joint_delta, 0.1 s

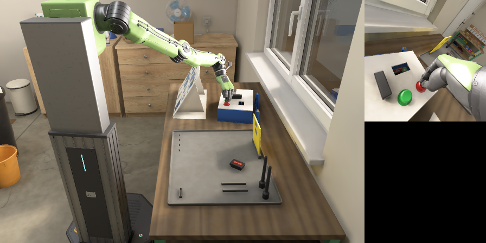R joints 37 40 25 -87 119, 364 -625 114, 4 -2 -100, -87 -49 -3, 0, tips 14 43 123, 23 48 125, 6 48 124, -10 42 56. Torso joints 840. Base. Camera -1143 -594 825, 86 13 -49, 14 -99 -2

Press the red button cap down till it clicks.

R498496494512497501t503514495i499495498m499494497r500500500 T498 B500500500
